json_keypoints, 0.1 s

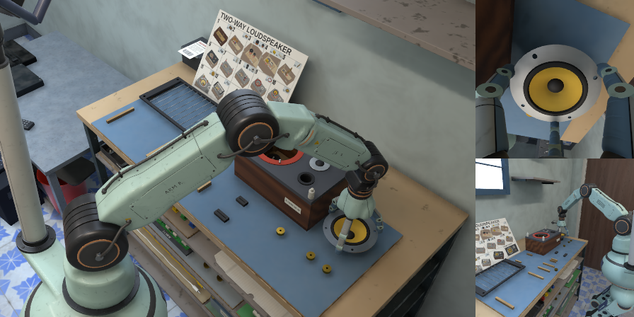R 542 -252 66, 0 0 -100, -22 -97 0, 136, tips 0 -74 148, 67 38 147, -66 38 148. Base. Camera -233 -644 1115, 49 52 -70, 73 -68 0
{"arm": {"points": [541.8, -252.8, 186.0, 559.6, -176.5, 66.4, 524.7, -328.2, 65.7], "thumb": [0.0, -74.4, 148.5], "index": [67.4, 38.4, 147.2], "middle": [-65.6, 37.7, 147.7]}, "base": [0.0, 0.0, 0.000]}

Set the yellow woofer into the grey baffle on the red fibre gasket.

{"arm": {"points": [542.4, -251.8, 217.0, 558.6, -183.1, 97.2, 527.1, -320.3, 96.9], "thumb": [0.0, -39.4, 150.6], "index": [16.3, 10.1, 146.9], "middle": [-16.6, 9.4, 147.3]}, "base": [0.1, 0.1, 0.000]}
